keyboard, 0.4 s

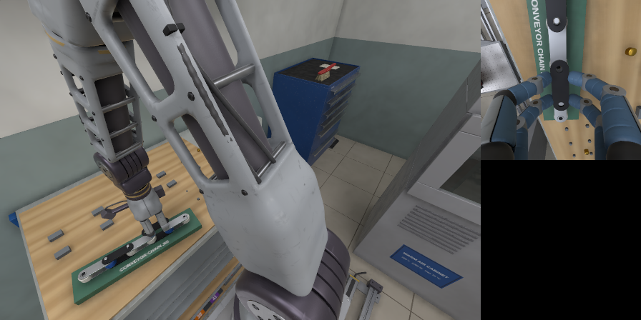R -248 514 313, 0 100 0, -60 0 80, 19, tips 18 -18 146, 18 17 146, -18 17 147, -18 -18 146. Base. Camera 604, 0 65 76, 100 0 0

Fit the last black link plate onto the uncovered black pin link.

> d1 f3 x15
